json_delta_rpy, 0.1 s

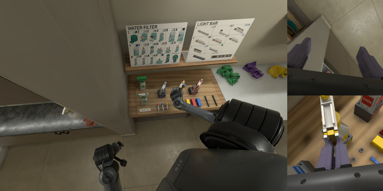R 251 -620 1013, 8 -71 -70, -99 -11 -1, 9. L 310 89 1148, 0 0 -100, 0 100 0, 94. Base. Head -50 65. Camera 200 -48 1886, 28 -33 -90, -77 -64 0

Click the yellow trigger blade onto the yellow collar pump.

{"right": {"position": {"x": -0.3, "y": 0.0, "z": -0.4}, "grip": 0.00}}
